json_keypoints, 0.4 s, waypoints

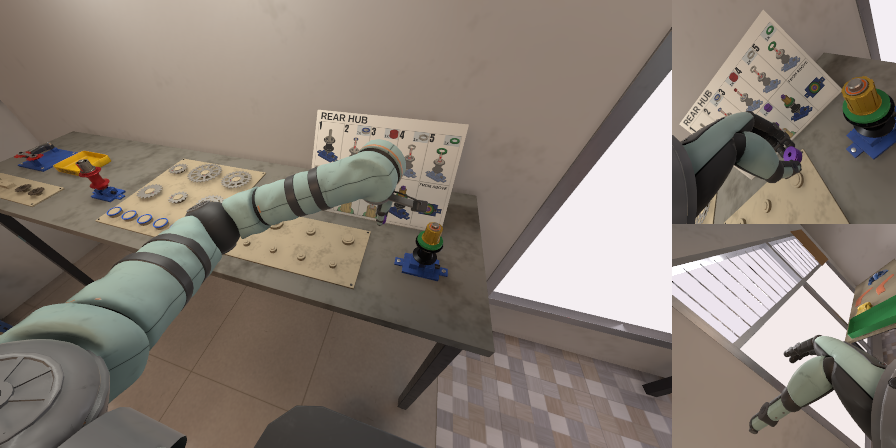R 346 -275 588, 96 27 9, 27 -96 -4, 81, tips 13 -10 103, 18 89 104, 3 90 105. L 529 66 161, -1 0 -100, -100 -3 1, 14, tips 12 -25 104, 20 -52 105, 5 -50 106. Base. Head 18 41. Camera 110 26 548, 67 24 -70, 31 -95 -2
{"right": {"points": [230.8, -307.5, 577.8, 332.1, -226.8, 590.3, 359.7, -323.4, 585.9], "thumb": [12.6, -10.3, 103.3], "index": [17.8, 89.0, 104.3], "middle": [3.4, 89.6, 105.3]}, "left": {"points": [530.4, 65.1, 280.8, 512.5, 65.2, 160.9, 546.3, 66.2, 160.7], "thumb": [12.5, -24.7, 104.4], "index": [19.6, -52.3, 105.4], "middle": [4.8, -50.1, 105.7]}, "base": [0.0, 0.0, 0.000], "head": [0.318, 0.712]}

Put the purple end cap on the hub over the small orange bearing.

{"right": {"points": [230.7, -308.3, 577.7, 331.9, -227.4, 590.3, 359.6, -324.1, 585.8]}, "left": {"points": [539.7, -16.5, 305.0, 528.7, -16.7, 185.1, 548.7, -17.2, 184.9], "thumb": [13.9, -42.5, 98.5], "index": [18.2, -43.4, 102.5], "middle": [4.5, -42.1, 102.3]}, "base": [0.1, -0.1, 0.000]}
